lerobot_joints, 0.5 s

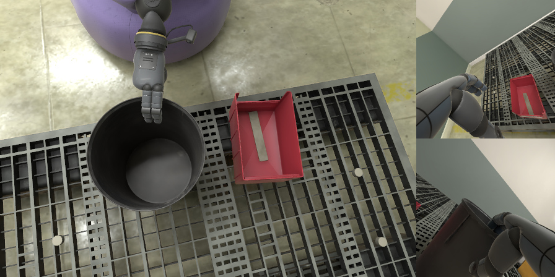R joints 4 14 -21 105 112 66 -86, 492 -319 376, 38 -36 -85, 60 -60 52, 53, tips 17 5 105, 26 74 106, 7 74 106. L joints 83 6 -74 118 21 -116 82, 536 -24 613, 0 0 -100, -100 0 0, 83, tips 17 11 104, 26 -92 107, 7 -92 107. Torso joints 11. Camera 707 -407 960, -15 22 -96, 64 77 7
{"right_j1.pos": 4.1, "right_j2.pos": 13.7, "right_j3.pos": -20.9, "right_j4.pos": 105.2, "right_j5.pos": 112.0, "right_j6.pos": 65.6, "right_j7.pos": -85.5, "right_grip.pos": 65, "right_thumb_x.pos": 16.8, "right_thumb_y.pos": 5.4, "right_thumb_z.pos": 105.5, "right_index_x.pos": 26.3, "right_index_y.pos": 74.3, "right_index_z.pos": 106.4, "right_middle_x.pos": 7.2, "right_middle_y.pos": 74.3, "right_middle_z.pos": 106.4, "left_j1.pos": 82.9, "left_j2.pos": 6.1, "left_j3.pos": -73.8, "left_j4.pos": 118.3, "left_j5.pos": 21.1, "left_j6.pos": -115.9, "left_j7.pos": 82.5, "left_grip.pos": 100, "left_thumb_x.pos": 16.8, "left_thumb_y.pos": 10.8, "left_thumb_z.pos": 104.2, "left_index_x.pos": 26.3, "left_index_y.pos": -91.8, "left_index_z.pos": 106.6, "left_middle_x.pos": 7.2, "left_middle_y.pos": -91.8, "left_middle_z.pos": 106.6, "t1.pos": 10.9}

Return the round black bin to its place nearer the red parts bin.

{"right_j1.pos": 3.2, "right_j2.pos": 14.1, "right_j3.pos": -20.4, "right_j4.pos": 108.6, "right_j5.pos": 113.1, "right_j6.pos": 66.3, "right_j7.pos": -88.1, "right_grip.pos": 65, "right_thumb_x.pos": 16.9, "right_thumb_y.pos": 5.2, "right_thumb_z.pos": 105.2, "right_index_x.pos": 26.3, "right_index_y.pos": 73.9, "right_index_z.pos": 106.3, "right_middle_x.pos": 7.2, "right_middle_y.pos": 74.7, "right_middle_z.pos": 106.4, "left_j1.pos": 83.0, "left_j2.pos": 6.1, "left_j3.pos": -73.8, "left_j4.pos": 118.3, "left_j5.pos": 21.1, "left_j6.pos": -115.9, "left_j7.pos": 82.5, "left_grip.pos": 100, "left_thumb_x.pos": 16.8, "left_thumb_y.pos": 10.8, "left_thumb_z.pos": 104.2, "left_index_x.pos": 26.3, "left_index_y.pos": -91.8, "left_index_z.pos": 106.6, "left_middle_x.pos": 7.2, "left_middle_y.pos": -91.8, "left_middle_z.pos": 106.6, "t1.pos": 10.9}
